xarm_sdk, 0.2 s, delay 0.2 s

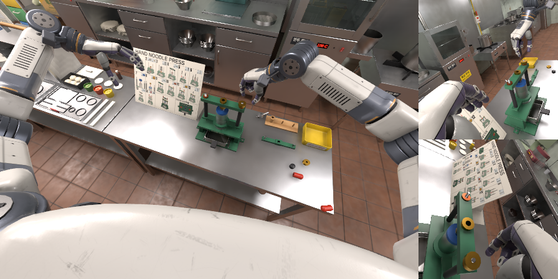R 599 -66 1072, 0 0 -100, 68 73 0, 25, tips 15 19 124, 15 74 125, 6 44 74, -10 40 66, -21 39 60. L 567 376 1143, -15 -42 -89, -59 76 -26, 90, tips 15 6 124, 20 -99 125, 4 -99 125, -12 -99 121, -28 -99 105. Base. Head 9 58. Camera 119 12 1506, 52 8 -85, 16 -99 0
right.set_servo_cartesian([599.0, -65.7, 1071.5, 180.0, 0.1, 137.2])
right.set_gripper_position(219)
right.move_thumb(15.1, 19.3, 124.0)
right.move_index(15.1, 74.2, 125.3)
right.move_middle(5.7, 43.8, 74.2)
right.move_ring(-9.7, 40.5, 66.3)
right.move_little(-21.0, 38.9, 59.5)
left.set_servo_cartesian([567.2, 376.2, 1142.7, -163.7, -21.2, -148.0])
left.set_gripper_position(798)
left.move_thumb(14.9, 5.8, 124.4)
left.move_index(20.4, -99.2, 125.2)
left.move_middle(4.2, -99.4, 125.2)
left.move_ring(-12.1, -99.4, 121.4)
left.move_little(-28.2, -99.1, 105.1)
base.move(0.0, 0.0, 0.0)
head.move(9.0, 58.0)

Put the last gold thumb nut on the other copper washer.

right.set_servo_cartesian([574.9, -159.7, 1096.8, 180.2, -0.1, 129.2])
right.set_gripper_position(233)
right.move_thumb(15.0, 18.3, 124.0)
right.move_index(15.1, 75.2, 125.3)
right.move_middle(5.7, 44.0, 74.4)
right.move_ring(-9.8, 40.5, 66.5)
right.move_little(-21.6, 38.8, 59.5)
left.set_servo_cartesian([566.5, 375.3, 1143.3, -163.7, -21.1, -148.0])
left.set_gripper_position(799)
left.move_thumb(15.0, 6.1, 124.4)
left.move_index(20.5, -100.0, 125.2)
left.move_middle(4.3, -98.8, 125.1)
left.move_little(-27.9, -98.6, 105.1)
head.move(8.9, 58.0)
